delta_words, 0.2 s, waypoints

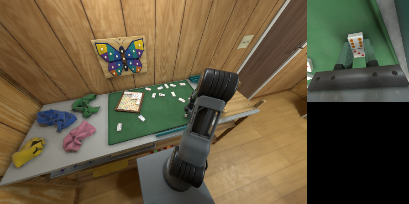R 277 661 455, 1 100 0, -13 0 -99, 27. Base. Camera 689, 0 75 67, 100 0 0

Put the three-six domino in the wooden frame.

R up 8 close 7 B500500500
